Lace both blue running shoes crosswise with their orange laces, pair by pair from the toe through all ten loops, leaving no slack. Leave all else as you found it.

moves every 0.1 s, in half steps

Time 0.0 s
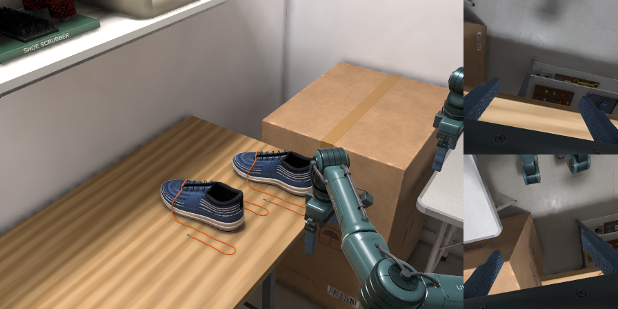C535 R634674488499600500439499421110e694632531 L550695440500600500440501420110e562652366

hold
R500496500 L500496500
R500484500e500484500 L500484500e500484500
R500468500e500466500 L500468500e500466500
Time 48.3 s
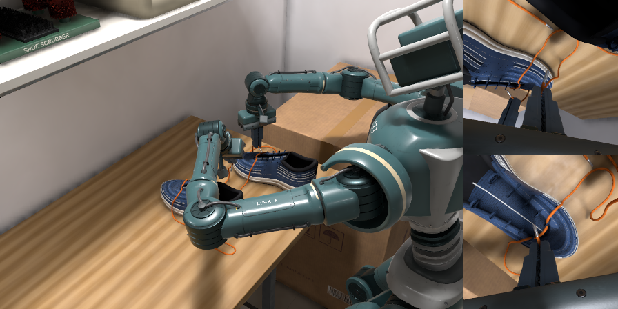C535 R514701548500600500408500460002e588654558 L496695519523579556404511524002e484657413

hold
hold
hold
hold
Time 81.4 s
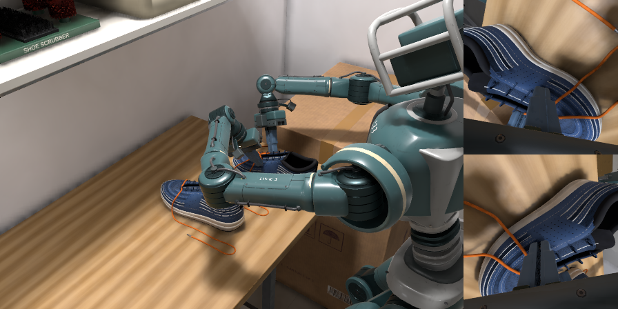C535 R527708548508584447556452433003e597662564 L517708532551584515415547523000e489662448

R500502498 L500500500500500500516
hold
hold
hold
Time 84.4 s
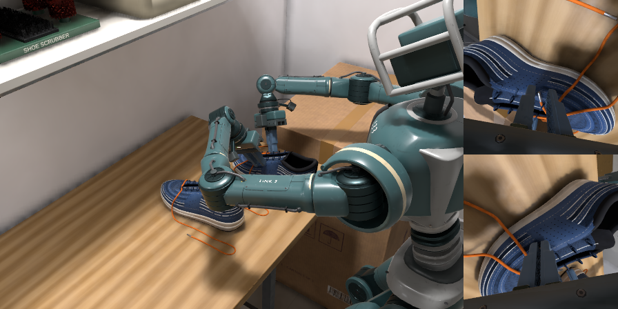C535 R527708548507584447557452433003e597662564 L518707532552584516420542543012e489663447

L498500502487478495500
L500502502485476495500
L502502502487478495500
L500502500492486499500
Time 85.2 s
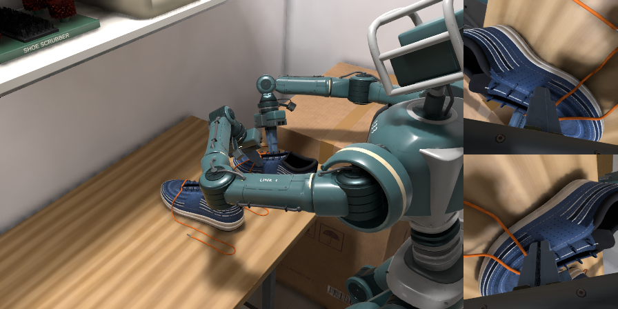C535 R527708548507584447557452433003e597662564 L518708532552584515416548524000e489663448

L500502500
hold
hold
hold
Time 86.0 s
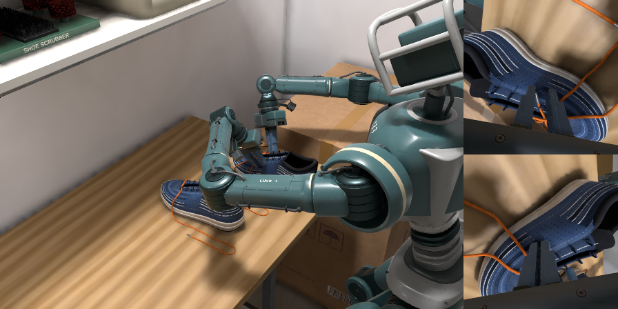C535 R527708548507584447557452433003e597662564 L518708532552584515417545532017e489663448

L502502498510516502500
L502502498510518502500
L502500498509516504500
L502500500
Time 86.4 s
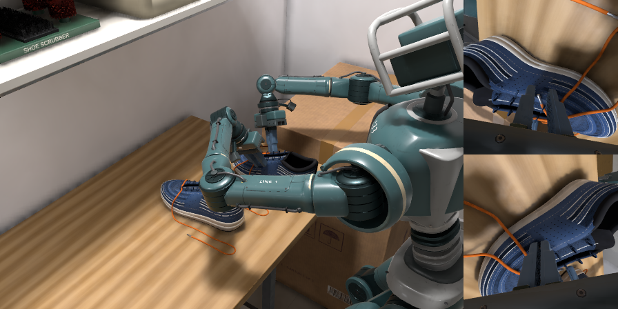C535 R527708548507584447557452433003e597662564 L519708532552584515420541545017e489664448

L502504500502502500500
L504508501
L506508503
L504508501
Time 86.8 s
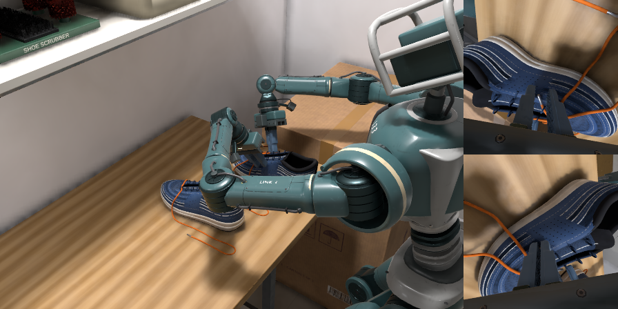C535 R527708548508584447557452433003e597662564 L519708532552584516420540545017e489664447

L502506500496498499493
L502506502491488496500
L502506502487478495500
L504504501485474495500
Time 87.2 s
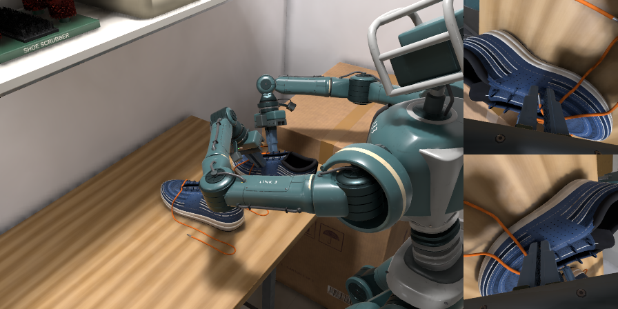C535 R527708548507584447557452433003e597662564 L519708532552584516417544534009e489664448

L502504500485478495500
L500506500491488496500
L500506500496496499491
L500504498498498500500
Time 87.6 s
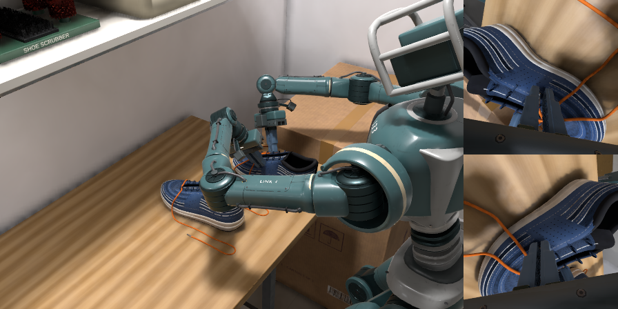C535 R527708548507584447557452433003e597662564 L519709532552584516415547524004e489664448

hold
hold
L502504500
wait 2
R511500506502502498500 L500502488498498502500
R520496512506504499500 L498498475495496507500
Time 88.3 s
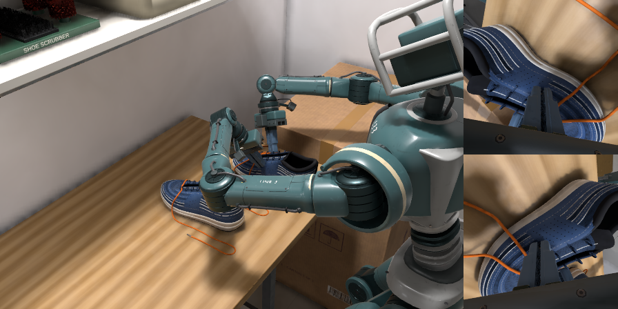C535 R528708548508585447556453432003e597662565 L519709531552584516415547523003e489664447

R530490514522510500500 L502490466489490524500
R533484508540516501500 L507480465482482543500
R538480505553520502500 L511476463476478553500
R540480505555522502500 L512476459476476553500
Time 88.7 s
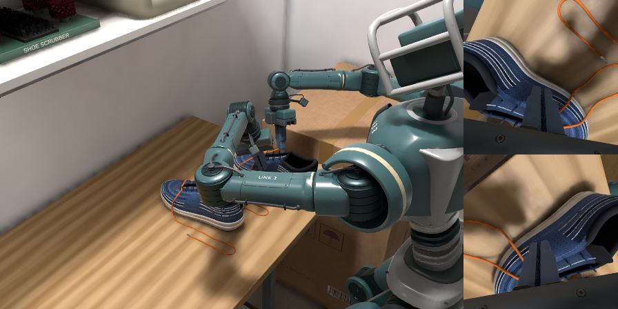C535 R535705550503596471548473416003e608658572 L520706523525596509403525509003e487656445

R548480507547524501500 L519478451480474543500
R558478505539526499500 L530478438486472530500e499460504
R575480504523530498500 L541482422491472517500
R591484501509532498500 L549486411495472505500
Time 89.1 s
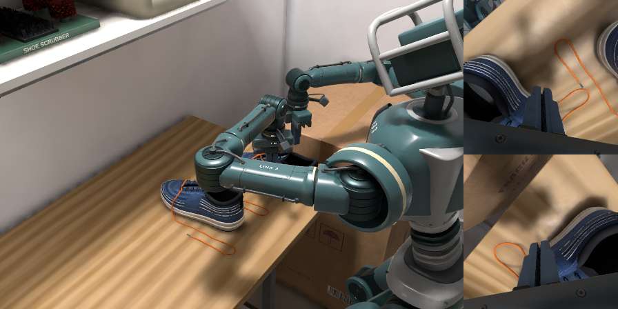C535 R547701552500600499530499405003e618652576 L526701510500600501401500488003e486648445

R599486502502532498500e586490520 L554490406498472500500
R600488500500532498500e589490514 L556488407500470498500
R591494501498534498500e588492510 L554490408500470498500
R577506500498538498500e571498503 L550498418498470498500
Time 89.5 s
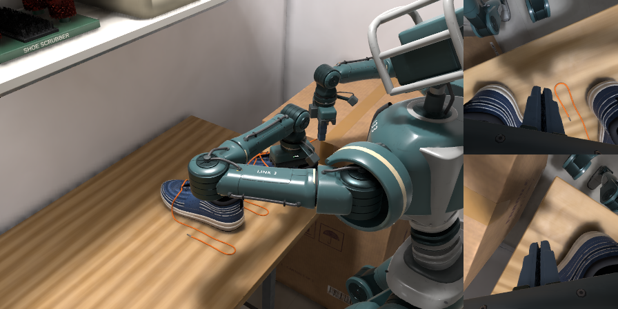C535 R568698552500600500506500400003e637650580 L537699490499600501406500467003e484647436

R538534501498540498500 L534522447498464498500
R502560502500544500500 L516546479498458498500
R478580500500548500500 L499574508500452498500
R467584500500548500500 L489586526500450500500
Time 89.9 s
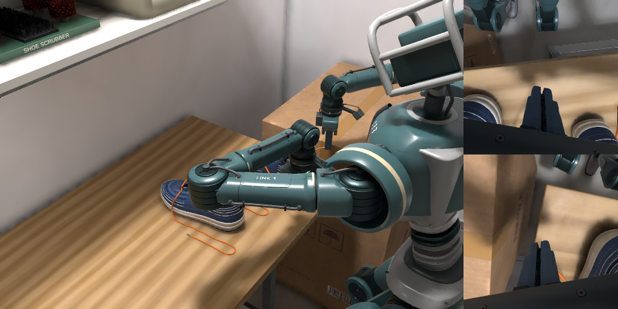C535 R571710552500600500473500404003e641655579 L541708484500600500420500440003e484652435

R468576496500544500500 L488586530500452500500e508544512
R473566491502540500500 L490576531502454500500
R477550483502534500500 L499560528502460500500
R481536480500528500511 L508544524502470500511
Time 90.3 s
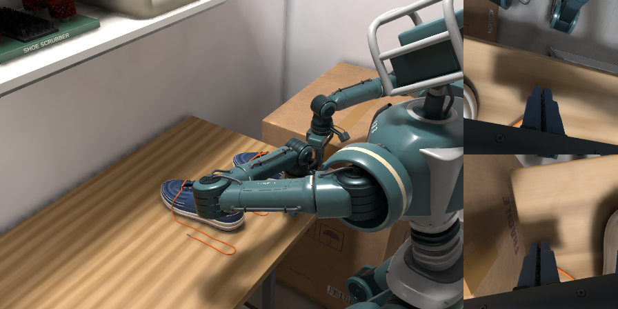C535 R565724550501600500446501416003e634663578 L540724490500600499444500417003e486662438

R490520488500516502500 L507524516500484500500
R497506495
hold
hold
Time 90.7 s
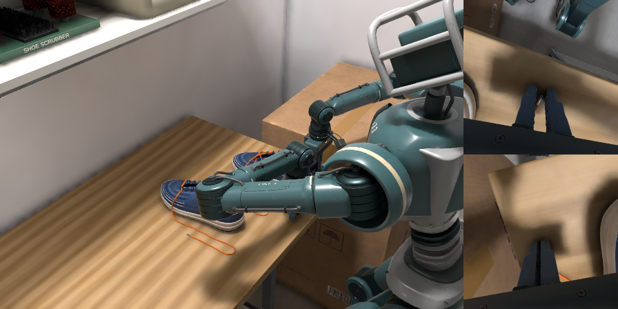C535 R563727549500600500440500420003e632665577 L541727492501600499450500413014e487664440

R500500500
hold
hold
R498498502500500500522 L498500502500500500522
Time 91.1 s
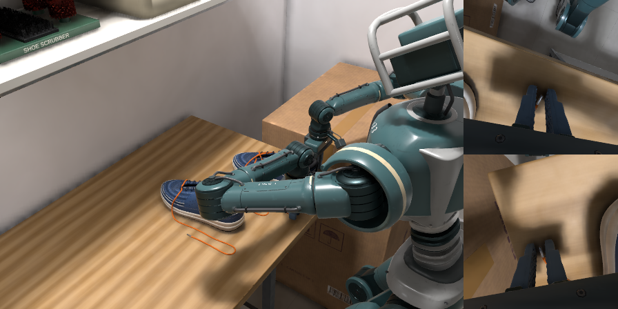C535 R563727549500600500440500420014e632665577 L541727492501600499450500413014e487664440

R484492507500494500500 L486492510500506500500
R471484513500486500500 L474482520500512500500
R465480516500482500500 L469478525500514500500
R466480516500482500500 L471480525500512500500
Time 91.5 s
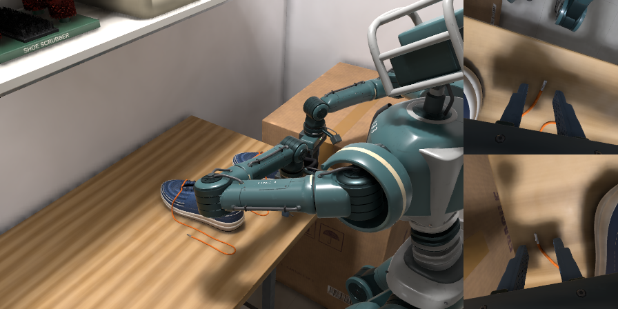C535 R558724551500600500447500415036e628663577 L536724496501600499444500417036e486661440

R478488510 L483488515500508500500
R491496502
L500500500
R502498500500500500500
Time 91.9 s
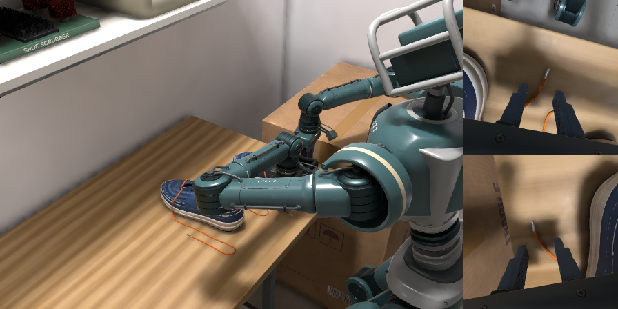C535 R555722552500600500451500413036e626662577 L534723498501600499441500419036e486660440

hold
R500500500
R500502500500498500477 L500502500500502500476
R500508498500488500500 L500506500500510500500
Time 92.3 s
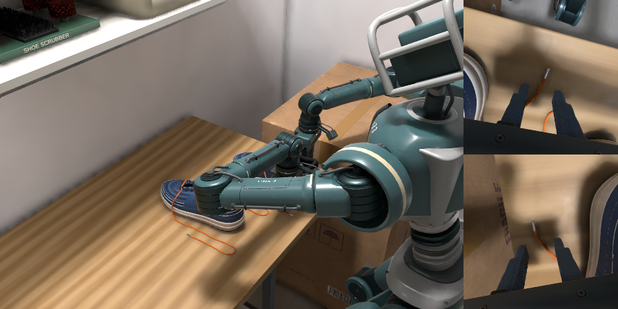C535 R556722552500600500451500413034e626662577 L534723498500600500441500419030e486660440

R502512498500478500500 L500512502502518500500
R504514499500472500500 L500516502502522500500
R504516501500474500500 L500516500500522500500
R502516500500484500500 L500514500500514500500
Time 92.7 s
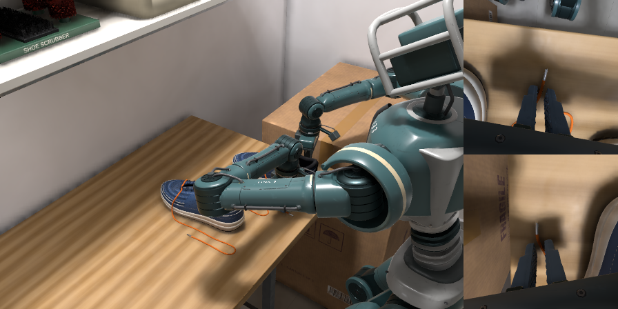C535 R556725552500600500467500405013e627663577 L534726498500600500430500429012e486661440

R500516500500494500500 L500510500
R500512498 L500506500
R500506500500500500487 L500502500500500500488
hold
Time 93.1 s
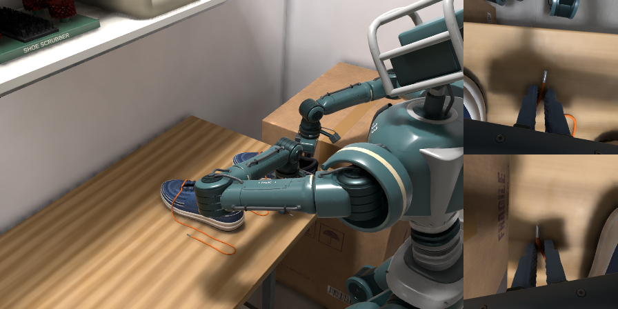C535 R556727552500600500470500404009e627664576 L534727498500600500428501430011e486662440

R502502502
hold
L500502500
hold
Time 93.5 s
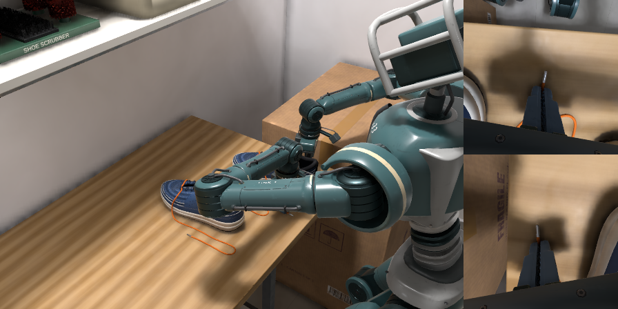C535 R556727552500600500470500404002e627664576 L534727498500600501428501430003e486662440

hold
hold
hold
hold
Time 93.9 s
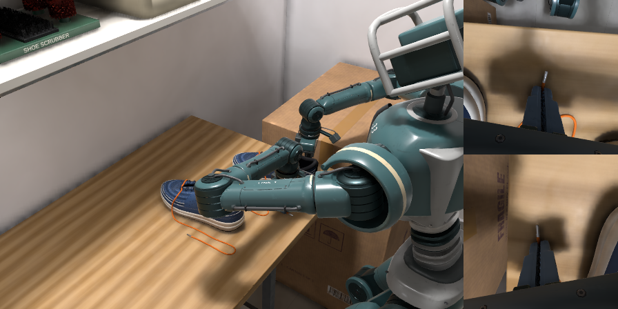C535 R556727552500600500470500405002e627664576 L534727498500600501428501430003e486662440

hold
hold
hold
hold
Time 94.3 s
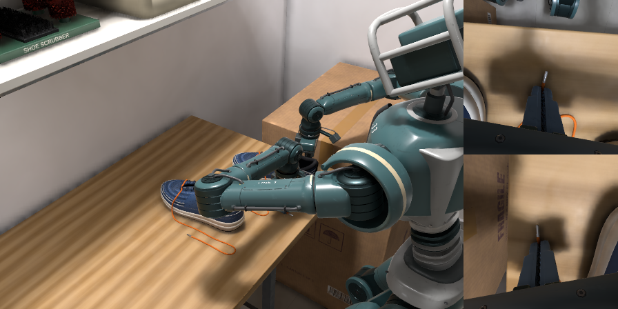C535 R556727552500600500470500405002e627664576 L534727498500600501428501430003e486662440

hold
R497464508 L491458502500502500500
R494428513502498500500 L480412507500506500500
R494410519500488500500 L465390514500520500500
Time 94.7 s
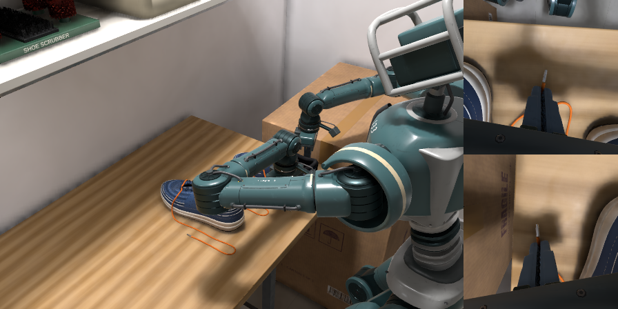C535 R555720553500600500471500404002e627661577 L532718499500600501427501432003e485658439

R499414526500476498500 L454392518498534500500
R504416535500464500500 L441394524498544500500
R508420542500458500500 L436396527500552502500
R511426551498458498500 L434394528500556502500
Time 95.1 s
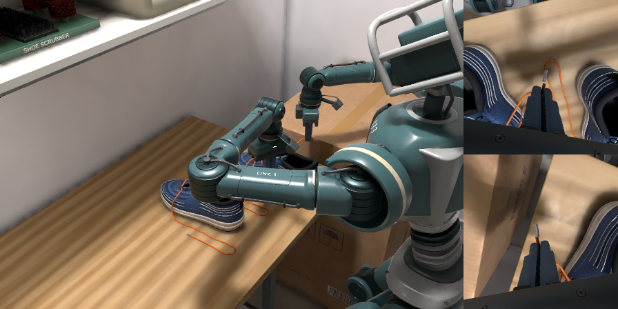C535 R556701560500600500495500400002e629653579 L520695503500600500409500458003e484646437

R513436559498460498500 L434398524498554500500
R515450570500464500500 L434406514498550500500e503452496
R518460579500470500500 L433418498500546500500e501458484
R521468585500474500500 L431434475500542502500e499458461
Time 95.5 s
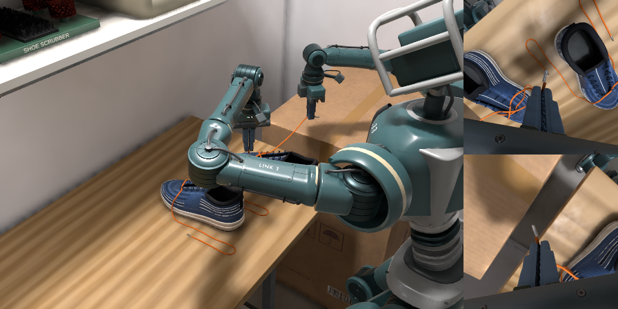C535 R560690575500600500521500402002e633647580 L506675506500600500400500494003e484636436

R522474590500476500500e522480502 L428450452500534502500e496468442
R524476590502476500500 L428468428500526500500e494490422
R524476592502476500500 L427484409500522500500e496506412
R524476592500476500500 L429498401500518502500e500516400
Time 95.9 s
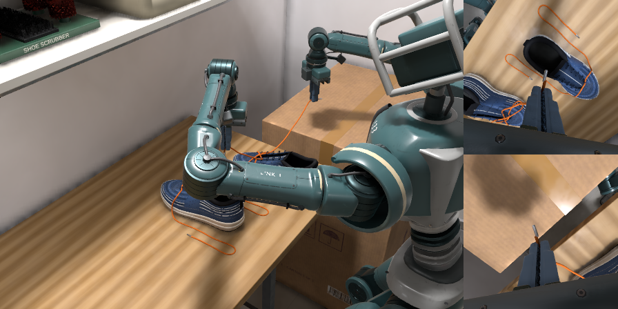C535 R565684594500600500538500408002e637644580 L490667492500600501401500515003e483633419

R524476592500476500500 L431510402501512506500e506520399
R524476592502476500500 L434524404502508513500e515522399
R522476590502478498500 L438536407503504517500
R522476581502480500500 L443540412505502517500
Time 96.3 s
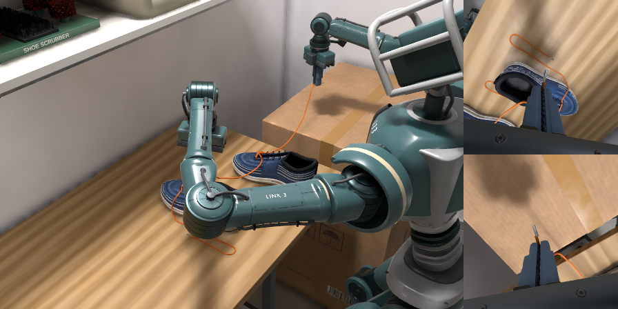C535 R570679614500600500553500415002e634641579 L476672472492600503403491522003e486638398

R521478571502484500500 L448536417505502517500
R522482557 L458518431504500511500
R521486542502496498500 L469500449
R512492523 L482494474500500502500
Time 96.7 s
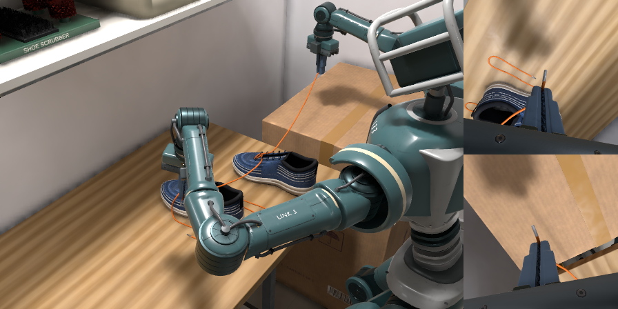C535 R575675627500600500560500420002e630638579 L466676457484599506404483522003e493642383

L494498491
hold
hold
hold
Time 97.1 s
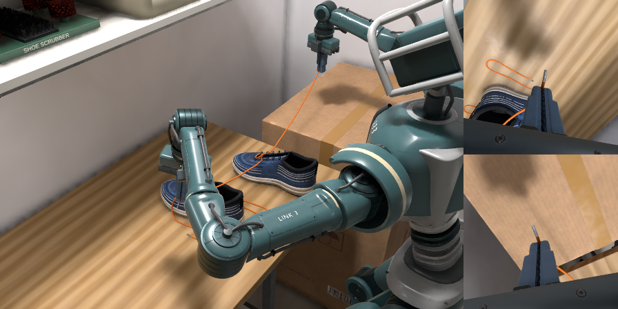C535 R575675628500600501560501420002e630638579 L466676456483598506404482522003e493642382

hold
hold
hold
R503498505 L496498497
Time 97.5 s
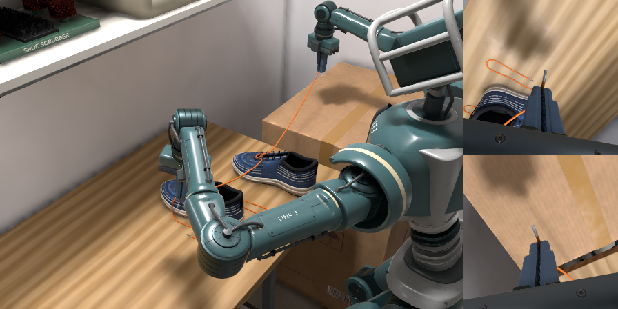C535 R575675628500600501560501420002e630638579 L466676456483598506404482522003e493642382

R504498509 L495496493
R504496509 L494496491
R505496507 L494496491
R507496507 L496496491
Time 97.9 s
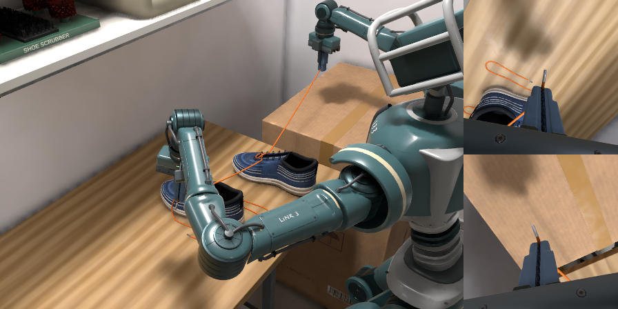C535 R577674629500600501560501420002e629637579 L464675454483598506404482522003e494642381

R506496509 L496496491
R506496509 L494498491
R500500498 L500500502
R499502496
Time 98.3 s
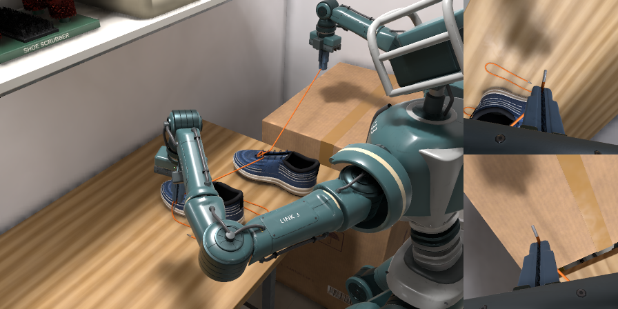C535 R577674630500600501560500420002e629637578 L464675453484598506404483522003e494642380

hold
hold
hold
hold
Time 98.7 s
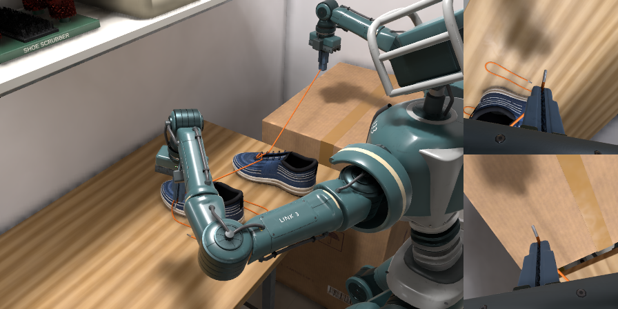C535 R577674630500600501560501420002e629637579 L464675454483598506404482522003e494642381

hold
hold
hold
hold
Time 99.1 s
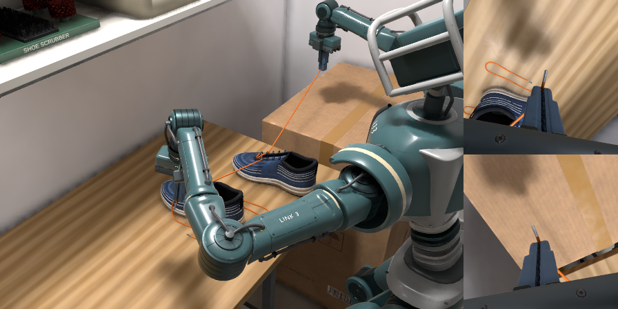C535 R577674630500600501560501420002e629637579 L464675454483598506404482522003e494642381

hold
hold
R464500463500518500500 L516458525512494521500
R429502424500536500500 L533414553527488540500
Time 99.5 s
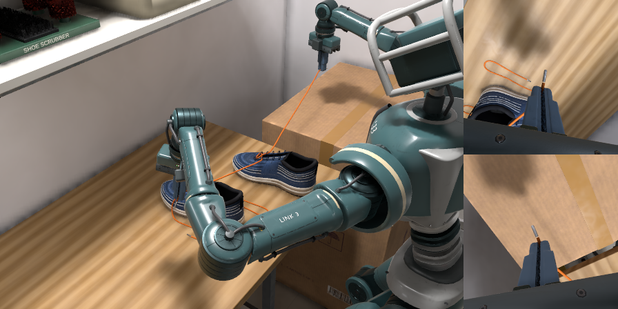C535 R574674627500600501556501417002e629638579 L465672456478597509405476520003e494642381

R416504407500544500500 L544400569537484543500
R417504409500546500500 L547410576540484536500
R415504409500544500500e459498490 L551424585542482524500
R415502409500544502500 L556438592545482510500
